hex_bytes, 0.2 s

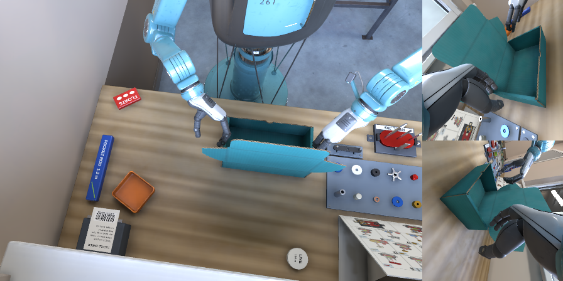R -6 853 313, -12 80 -59, 93 -11 -34, 55, tips 15 12 124, 21 83 125, 4 81 125. L 319 833 289, -1 100 -9, 77 7 63, 28, tips 15 -25 124, 21 -68 125, 4 -68 125. Base. Camera 969, 0 94 33, 100 0 0

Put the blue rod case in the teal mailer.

75D66987082B8019CF6CE8008008008008008008008008006269027667B08AD684B45800800800800800800800800800800800800
